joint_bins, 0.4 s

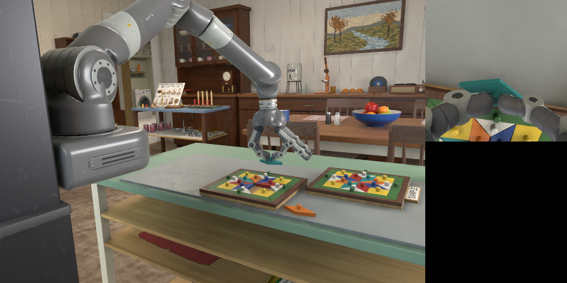R joints -18 55 -35 84 18 59 33, 697 -61 73, 2 -5 -100, 26 -96 5, 4, tips 0 -16 158, 30 126 156, 0 12 160, -30 126 155. Torso joints 738. Base. Camera -268 -619 357, 75 64 -19, 64 -77 -4

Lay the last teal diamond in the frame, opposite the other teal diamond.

127 100 121 190 146 98 135 0 128 128 128 128 128 128 128 128 128 128 128 128 128 128 128 128
